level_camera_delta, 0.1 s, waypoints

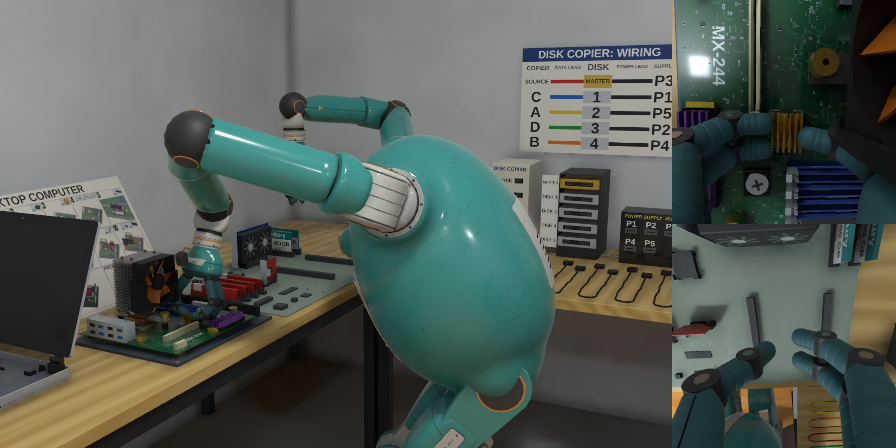R -109 313 1953, 0 100 1, 47 -1 88, 14, tips 0 -16 146, 12 15 146, -12 14 147. L -294 477 1452, -20 94 -27, -86 -4 50, 18, tips 0 20 129, 12 -16 128, -12 -16 128. Base. Camera 500, 0 19 98, 100 1 0

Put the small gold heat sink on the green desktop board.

R498500500500499500499t500500500i500500500m500500500 L499501501500499499485t500480489i500517492m500517493 B500500499
